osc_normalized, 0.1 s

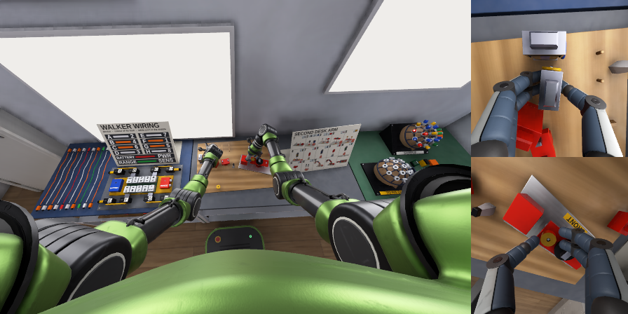R 580 -160 810, 2 -1 -100, 48 -88 1, 30, tips 0 -24 145, 12 23 146, -12 23 147. L 625 136 763, 6 34 -94, 98 -18 0, 13, tips 0 15 145, 12 -15 146, -12 -15 146. Base. Camera 101 -6 1703, 49 -4 -87, -8 -100 0

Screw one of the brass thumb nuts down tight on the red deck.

[0.000, 0.000, 0.000, 0.005, -0.001, 0.315, 0.53, 0.000, 0.000, 0.000, 0.000, 0.000, 0.000, 0.000, 0.000, 0.000, 0.000, 0.000, 0.000, 0.000, 0.000, 0.000, 0.99, 0.000, 0.000, 0.000, 0.000, 0.000, 0.000, 0.000, 0.000, 0.000, 0.000, 0.000, 0.000]
